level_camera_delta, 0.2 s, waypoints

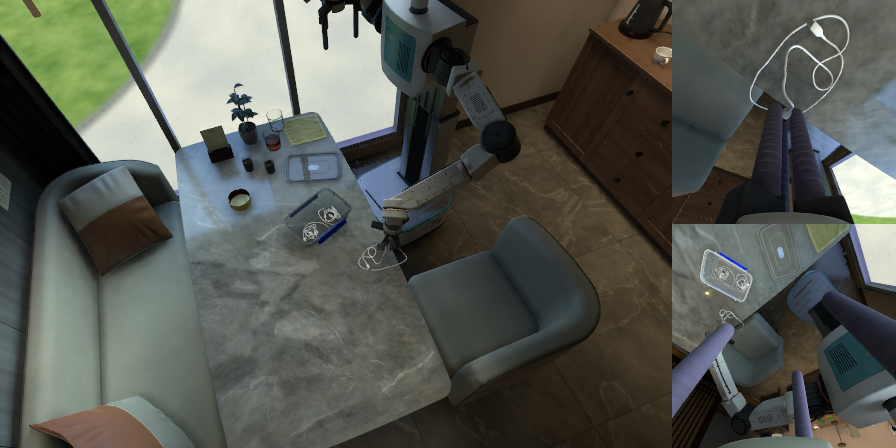R -36 780 1252, 0 100 0, -51 0 86, 116. L 149 1381 795, 0 100 0, -94 0 34, 12. Camera 2218, -4 84 54, 100 5 0

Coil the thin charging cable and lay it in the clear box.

R500500500500500500500 L497493500500488500495
